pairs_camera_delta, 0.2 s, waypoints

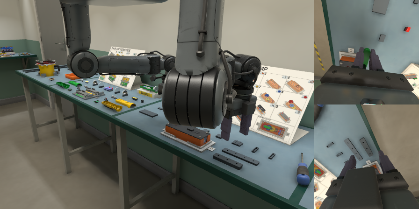R 246 90 715, -1 94 34, -89 15 -43, 70. L 53 19 1043, -1 94 34, 70 -24 67, 20. Base. Camera 1245, 0 -94 -34

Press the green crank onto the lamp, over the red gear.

R: position x=+0 y=+0 z=+0 | L: position x=+12 y=+13 z=-41 rotation rx=-0.2 ry=+0.1 rz=+0.0 grip=-20
